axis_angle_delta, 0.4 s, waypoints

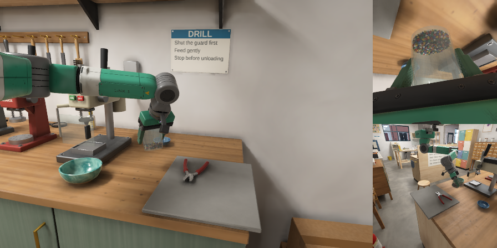R 582 -2 977, 35 37 -86, -73 68 -1, 76. Camera -121 -289 1239, 94 21 -26, 22 -97 3

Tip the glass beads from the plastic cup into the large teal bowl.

position: -7.8 6.0 -0.4; rotation: -0.28 0.22 0.93 18.9; gripper: 7.1
